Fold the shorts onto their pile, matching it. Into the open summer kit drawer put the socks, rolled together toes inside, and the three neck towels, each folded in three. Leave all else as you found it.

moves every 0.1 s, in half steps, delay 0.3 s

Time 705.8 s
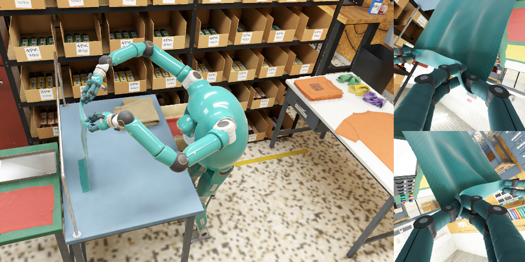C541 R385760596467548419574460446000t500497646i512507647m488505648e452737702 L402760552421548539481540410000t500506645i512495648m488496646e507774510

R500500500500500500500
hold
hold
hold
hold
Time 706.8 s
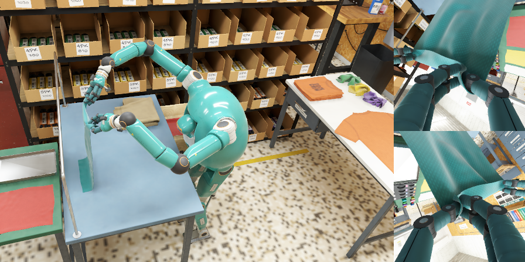C541 R387762597468549419574459446000t500497646i512507647m488505648e453736703 L404762552423549540481541411000t500506645i512495648m488496646e508774510

hold
hold
hold
hold
hold
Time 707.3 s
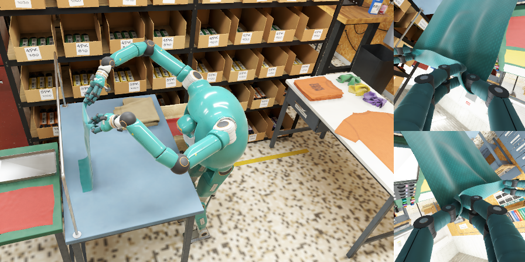C541 R387762597468549419574459446000t500497646i512507647m488505648e453736703 L404762552422549539481541411000t500506645i512495648m488496646e508774509

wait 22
R502502501 L504504501
R515518506501500496500 L515518506501500496500
R527534512503500493500 L528534511503500493500
R536542513504498491500 L536542513505502491500
R537542514504498489500 L537544514505502491500
R536544513502500488500 L536544513504500491500
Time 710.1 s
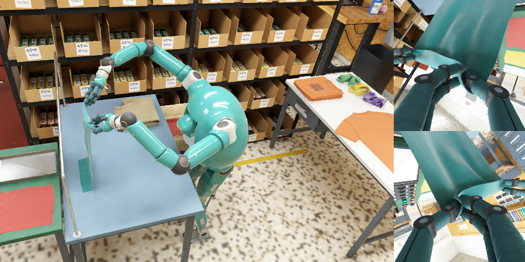C541 R389764598469550419573458446000t500497646i512507647m488505648e454736705 L406764553423551539482542411000t500506645i512495648m488496646e510777508

R535542515502500490500 L536542513504500489500
R537542516504498491500 L536542513504500489500
R536542513504498491500 L536544513505502491500
R536544513504500489500 L536544513505502491500
R536544513504500489500 L536544513504500491500
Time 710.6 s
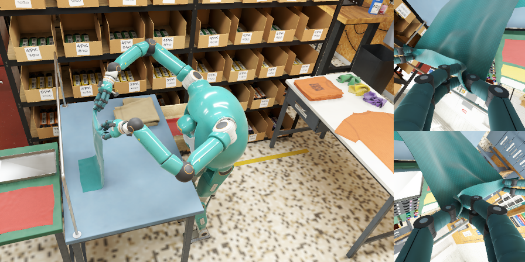C541 R399776602474555420569453445000t500497645i512507647m488505648e456737711 L416776557428555542486547413000t500506645i512495648m488496646e516783504

R536542513504500491500 L537542514504500491500
R536542513504500491500 L537544514504502489500
R536542513502498490500 L536542513506502489500
R535542515502498488500 L536542513505500491500
R535544515504500489500 L535544515504500491500
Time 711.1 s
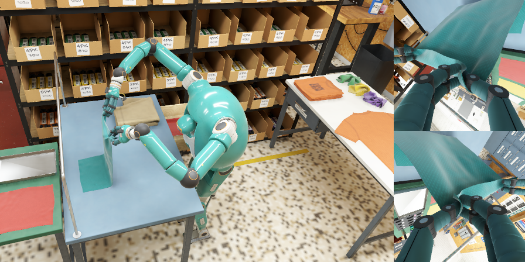C541 R409788605480560422565449444000t500497645i512507647m488505648e457738715 L426788561433559544489551415000t500506645i512495648m488496646e522789500

R536542513504500491500 L535542515504502491500
R536542513504498491500 L536542513504502489500
R537544514504498489500 L536544513504500489500
R536544513504500491500 L536544513504500491500
R536542513504500491500 L536542513505500491500
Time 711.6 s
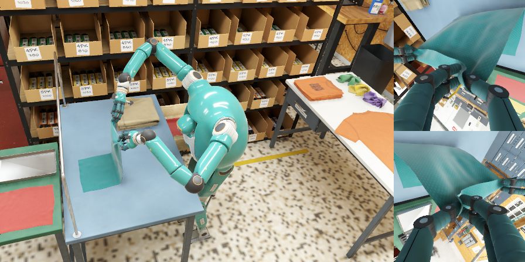C541 R418799609486563424560444443000t500497645i512507647m488505648e458740718 L436800565438563547493556417000t500506645i512495648m488496646e528794498

R537540514502500488500 L537542514505502491500
R537540514502498488500 L537542514506502489500
R537542516502498490500 L537540514506500489500
R539540517502500490500 L539540515505500491500
R539540515502500490500 L539542515505502491500
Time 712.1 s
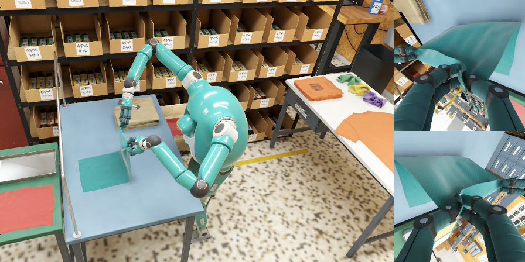C541 R427810612492566425555441442000t500497645i512508647m488505648e458741719 L445810568444566550498559419000t500506645i512495648m488496646e533799497

R539540515504500489500 L539542515506502489500
R537540514504500489500 L537540514506500489500
R539540515502498490500 L537540514504500491500
R539540515502498490500 L539540515504502491500
R539540515502500488500 L539540515505502491500
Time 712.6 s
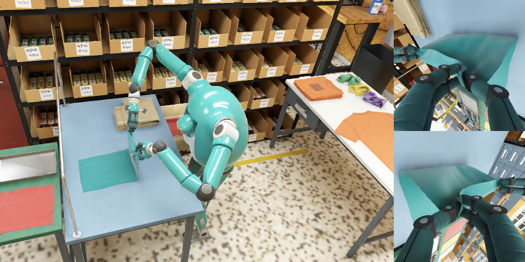C541 R439822617499568427549436440000t500497645i512508648m488505648e458745721 L456822573451568554503564423000t500506645i512495648m488496646e542805496

R537540514502500488500 L537540514505500491500
R537540514502500490500 L539540515506500489500
R537540516502498490500 L539542515506500489500
R539540515502498490500 L539542515505502491500
R539540515502500490500 L537540514505502491500
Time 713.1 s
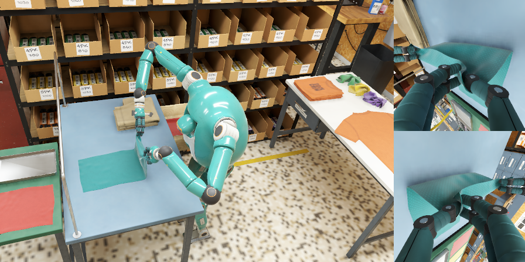C541 R449833621507569428543433440000t500497645i512508648m488505648e457749722 L467833577456569558508567426000t500506645i512495648m488496646e549810496

R539540515502500490500 L537540514505500491500
R537540516502500488500 L539540515506500489500
R537540516504498489500 L539540515506500489500
R537540514504498491500 L539540515505502491500
R539540515502500490500 L539542515505502491500
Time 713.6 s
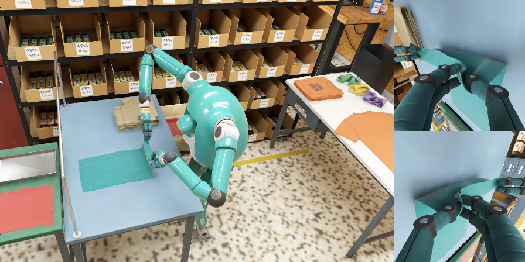C541 R460845625514569429537430439000t500497645i512508648m488505648e455756723 L477845581463569561514570430000t500506645i512495648m488496646e556814497

R541538516500500489500 L539538515505500491500
R541536516500500489500 L541536516507500494500
R541536516499500491500 L543536516507500494500
R539532515499500491500 L539534515507500494500
R524520511 L524522509504500495500
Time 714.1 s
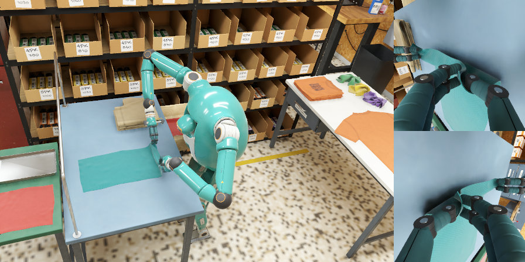C541 R471855629521568430530427438000t500497645i512508648m488505648e454764724 L488855585469569565519572433000t500506645i512495648m488496646e565819499

R507508505
hold
hold
hold
E500502
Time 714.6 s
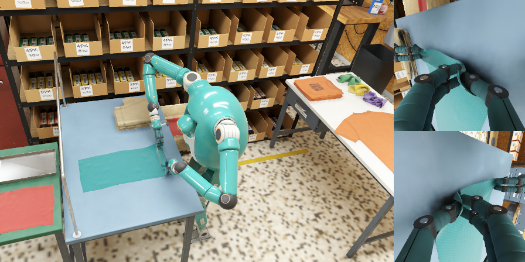C541 R477861632524567430527426439000t500497645i512508648m488505647e454769725 L495861587471567568522574436000t500506645i512495648m488496646e569820500

L500500500 E500513
E500528
E500535
E500527
hold
hold
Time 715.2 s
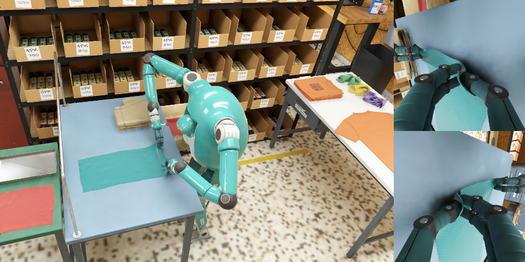C541 R477861632524567430527426438000t500497645i512508648m488505648e454769725 L494861587471567568522574436000t500506645i512495648m488496646e569820500

hold
hold
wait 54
R506500502 L506500502
R511500504501500498500 L509502504502500501500
R515502506 L511502504
